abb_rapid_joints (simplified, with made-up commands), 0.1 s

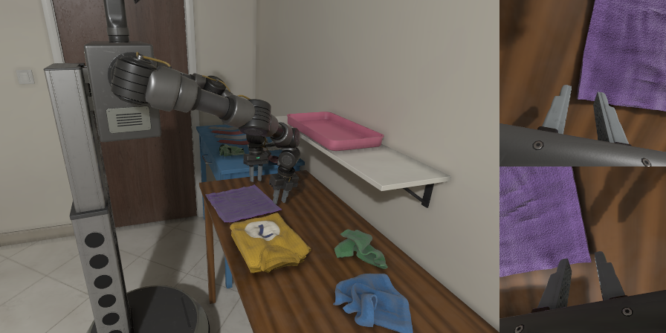R joints 71 -1 -118 36 -54 20 43, 596 -94 51, -8 17 -98, 100 5 -7, 31. L joints 73 9 -117 51 -51 14 51, 585 141 51, -6 -18 -98, -100 -5 7, 30. Torso joints 858. Base. Camera 27 -1169 699, 35 86 -38, 93 -37 1
T_ROB_R: MoveAbsJ [71.2,-1.1,-118.2,36.0,-54.4,19.7,43.0], v10, fine, tool0;
T_ROB_R: g_MoveTo 30.7;
T_ROB_L: MoveAbsJ [72.9,9.0,-117.1,50.6,-51.2,13.9,51.0], v10, fine, tool0;
T_ROB_L: g_MoveTo 29.9;
Set_torso [858.3];
Set_base [0.0,0.0,0.0];

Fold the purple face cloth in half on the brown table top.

T_ROB_R: MoveAbsJ [70.8,-1.8,-118.8,34.6,-54.0,20.3,42.8], v60, fine, tool0;
T_ROB_L: MoveAbsJ [72.6,8.9,-117.1,50.2,-51.0,13.9,50.9], v20, fine, tool0;
